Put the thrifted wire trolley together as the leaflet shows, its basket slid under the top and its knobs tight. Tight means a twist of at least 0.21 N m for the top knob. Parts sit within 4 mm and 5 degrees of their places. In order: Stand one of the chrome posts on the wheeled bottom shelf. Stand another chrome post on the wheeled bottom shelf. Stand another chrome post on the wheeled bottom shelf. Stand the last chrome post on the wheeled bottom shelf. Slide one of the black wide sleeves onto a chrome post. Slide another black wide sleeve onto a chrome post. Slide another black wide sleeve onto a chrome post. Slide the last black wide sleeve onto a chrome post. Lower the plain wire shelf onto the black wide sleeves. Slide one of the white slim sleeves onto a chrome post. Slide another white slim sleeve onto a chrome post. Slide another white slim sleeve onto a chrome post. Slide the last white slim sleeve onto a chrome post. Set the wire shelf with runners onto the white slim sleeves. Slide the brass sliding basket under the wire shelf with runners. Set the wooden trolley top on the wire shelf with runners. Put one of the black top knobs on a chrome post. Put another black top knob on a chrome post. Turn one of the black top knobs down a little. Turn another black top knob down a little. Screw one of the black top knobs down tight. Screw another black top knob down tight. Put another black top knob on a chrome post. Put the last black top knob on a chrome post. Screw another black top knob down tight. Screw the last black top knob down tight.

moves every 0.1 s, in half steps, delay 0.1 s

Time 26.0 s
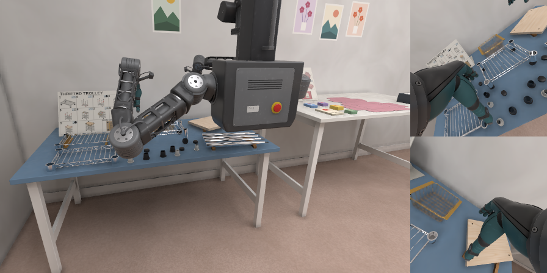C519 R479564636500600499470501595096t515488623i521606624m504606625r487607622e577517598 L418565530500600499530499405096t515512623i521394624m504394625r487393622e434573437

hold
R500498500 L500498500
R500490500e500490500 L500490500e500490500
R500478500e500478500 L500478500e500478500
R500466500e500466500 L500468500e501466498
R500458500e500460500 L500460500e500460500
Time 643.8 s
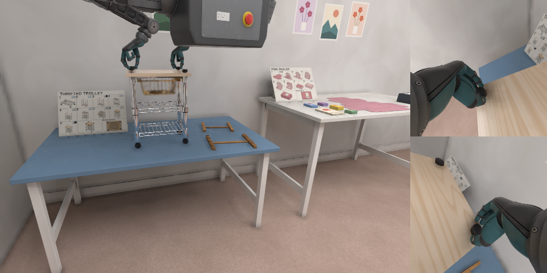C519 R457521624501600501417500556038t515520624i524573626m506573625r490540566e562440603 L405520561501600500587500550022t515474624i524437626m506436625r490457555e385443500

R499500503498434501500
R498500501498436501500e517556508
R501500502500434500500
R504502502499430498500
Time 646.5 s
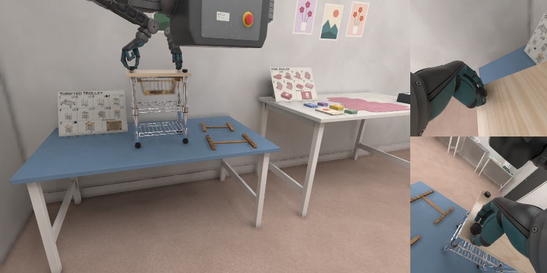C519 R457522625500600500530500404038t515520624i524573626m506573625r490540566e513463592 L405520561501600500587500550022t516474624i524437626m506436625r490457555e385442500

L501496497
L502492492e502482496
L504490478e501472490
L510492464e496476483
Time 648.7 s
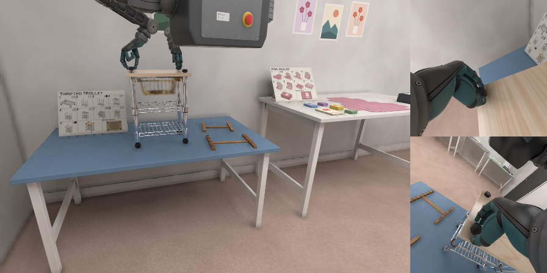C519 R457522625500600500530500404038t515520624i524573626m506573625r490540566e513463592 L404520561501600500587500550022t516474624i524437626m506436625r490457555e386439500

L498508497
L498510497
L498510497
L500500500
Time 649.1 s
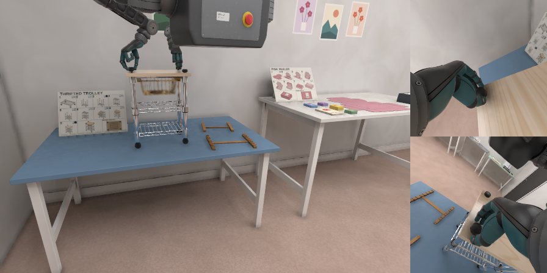C519 R457522625500600500530500404038t515520624i524573626m506573625r490540566e513463592 L404521560501600500587500550022t516474624i524437626m506436625r490457555e386439500

hold
L500500500
hold
hold
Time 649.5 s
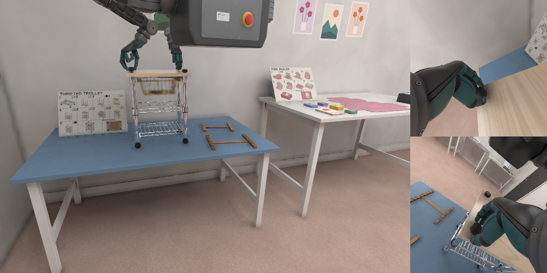C519 R457522625500600500530500404038t515520624i524573626m506573625r490540566e513464592 L404521560501600500587500550022t516474625i524437626m506436625r490457555e386440500

hold
L499500498
L502494499500498500500
L503490501
L504492502501498502500
hold
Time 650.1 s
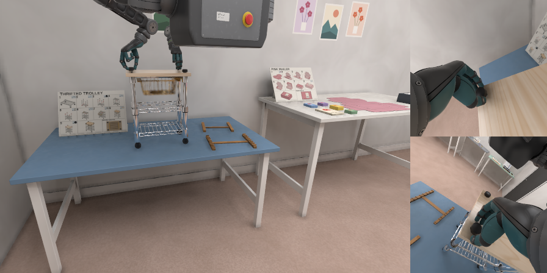C519 R457522625500600500530500404038t515520624i524573626m506573625r490540566e513463592 L404520560501600500586499551022t516474625i524437626m506436625r490457555e386439500

L502500499
hold
hold
hold
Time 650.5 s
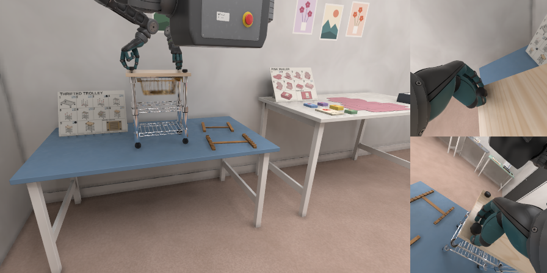C519 R457522625500600500530500404038t515520624i524573626m506573625r490540566e513463592 L404520560500600500586500551022t516474625i524437626m506436625r490457555e386439500

L499502498
L496504498
L496508498
L498510497
L498510497
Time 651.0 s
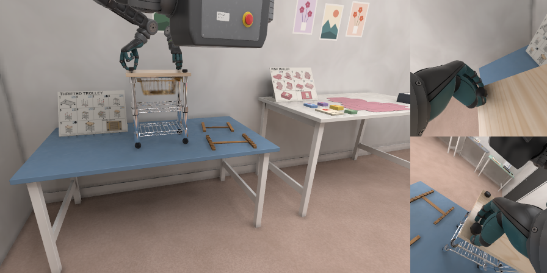C519 R457522625500600500530500404038t515520624i524573626m506573625r490540566e513463592 L404521559500600500586500551022t516474625i524437626m506436625r490457555e385439499

L498510497
L500498500
hold
hold
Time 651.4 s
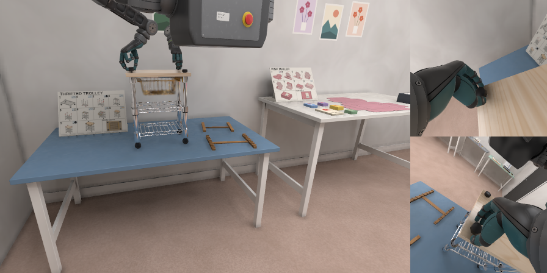C519 R457522625500600500530500404038t515520624i524573626m506573625r490540566e513463592 L404521559500600500586500551022t516474625i524437626m506436625r490457555e385440499

hold
L500500500
hold
L500498500
L501496502t501481495i497513495m501506498
L503492505
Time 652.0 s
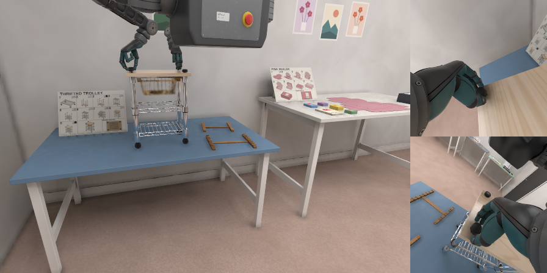C519 R457522625500600500530500404038t515520624i524573626m506573625r490540566e513463592 L404521559500600500586500551022t516474625i524437626m506436625r490457555e385440499

L506492508498502501500
L506494508
L503500505
hold
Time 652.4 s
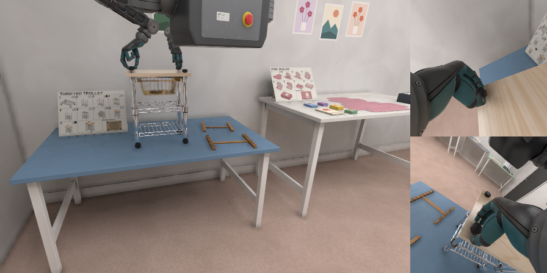C519 R457522625500600500530500404038t515520624i524573626m506573625r490540566e513463592 L404520561499600499586501550023t514474625i523438625m507436625r490457555e386439500

hold
Lt504481495i498511496
hold
hold
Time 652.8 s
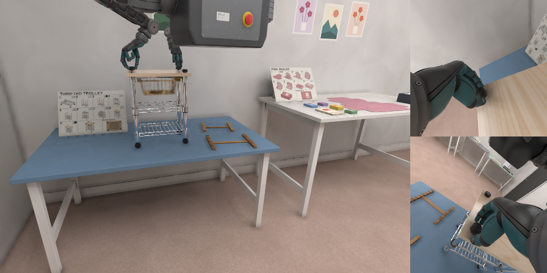C519 R457522625500600500530500404038t515520624i524573626m506573625r490540566e513463592 L405520561499600499586501550023t515474625i523438625m507436625r490457555e386439501

L500502500
L497504499
L496508498
L497510495
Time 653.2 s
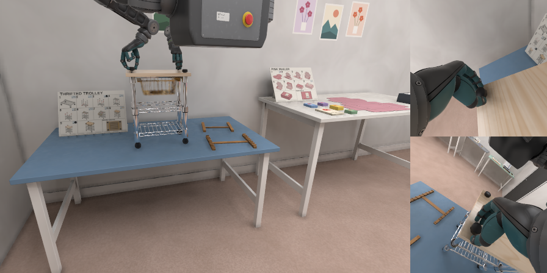C519 R457522625500600500530500404038t515520624i524573626m506573625r490540566e513463592 L404520561499600499586501550023t516474625i523437625m507436625r490457555e386440501

L498510497
L499510498
L500498500
hold
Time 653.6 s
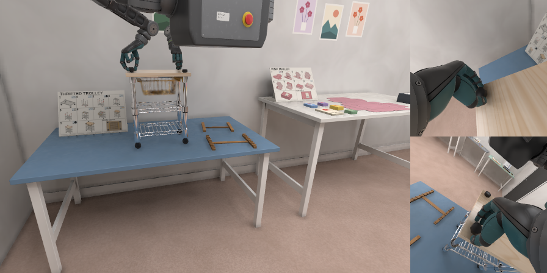C519 R457521625500600500530500404038t515520624i524573626m506573625r490540566e513463592 L404522560500600500586500550023t517475625i523438625m507437625r490457555e386440500

L501494497
Lt500480494
hold
hold
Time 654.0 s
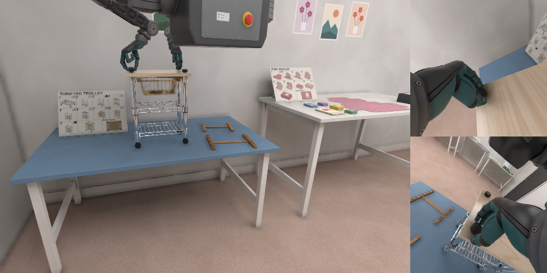C519 R457521625500600500530500404038t515520624i524573626m506573625r490540566e513463592 L404521560500600499586501550023t516474625i523437625m507436625r490457555e386440500

hold
L498494501
L498488501
L497490502502498499500
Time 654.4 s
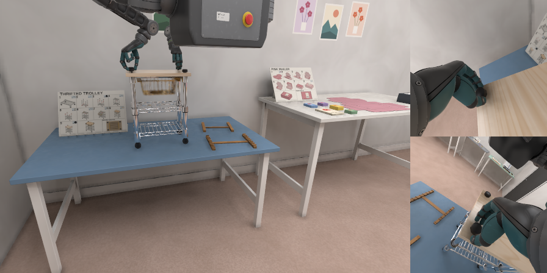C519 R457522625500600500530500404038t515520624i524573626m506573625r490540566e513463592 L404521560499600499586501550023t515474625i523437625m507436626r490457555e386440500

hold
L497500499
hold
hold
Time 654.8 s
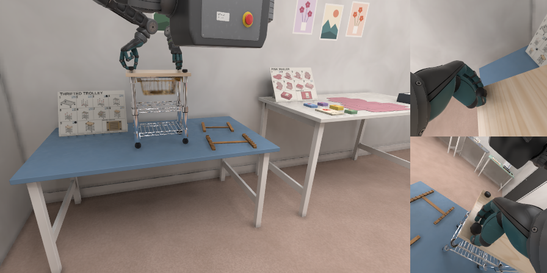C519 R457522625500600500530500404038t515520624i524573626m506573625r490540566e513463592 L403520560500600500586500551023t515474625i523437625m507436626r490457555e385440500

hold
L501502502
L502506499500502500500t502481495i499511497m499507497
L502508499
L498510497
L496510498
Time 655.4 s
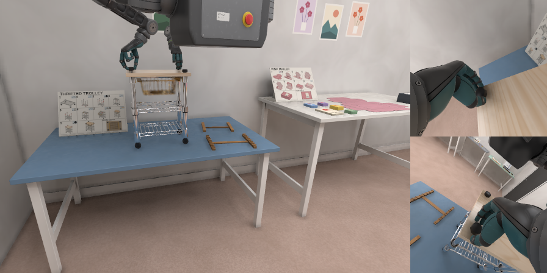C519 R457522625500600500530500404038t515520624i524573626m506573625r490540566e513463592 L404521560500600500586500550023t515474625i524437626m507436625r490457555e385440500

L496510498
L500500500
L502498499
hold
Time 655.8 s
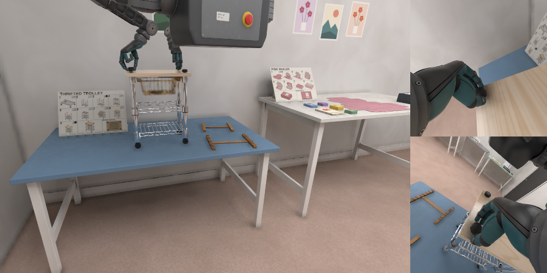C519 R457521625500600500530500404038t515520624i524573626m506573625r490540566e513463592 L403521560500600500586500550022t515474625i524438626m507436625r490457555e385441499

hold
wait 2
L500496500
L502494499
L506490501
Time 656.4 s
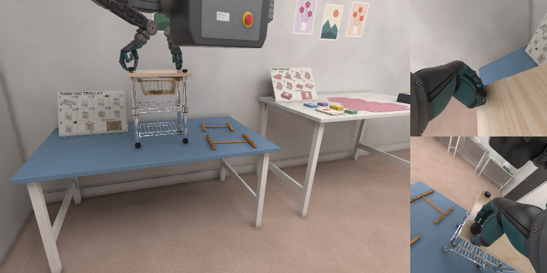C519 R457522625500600500530500404038t515520624i524573626m506573625r490540566e513463592 L403521560500600500586500550022t515474625i524437626m507436625r490457555e385441499

L509492503
hold
L503500501
hold
